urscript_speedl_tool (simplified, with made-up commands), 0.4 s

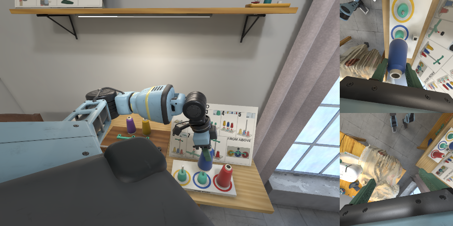R 380 138 1, 0 100 0, -61 0 80, 110. L 146 427 360, 33 94 -9, 27 0 96, 44. Base. Head 53 34. Camera 636, 0 56 83, 100 0 0

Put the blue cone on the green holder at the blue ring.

right: speedl(in_tool([0.000, 0.000, 0.000, 0.00, 0.00, 0.00]), a=5)
right: rq_move(0)
left: speedl(in_tool([0.028, 0.003, 0.093, 0.03, 0.01, -0.01]), a=5)
left: rq_move(172)
set_base([0.000, 0.000, 0.000])
set_head([0.00, 0.00])
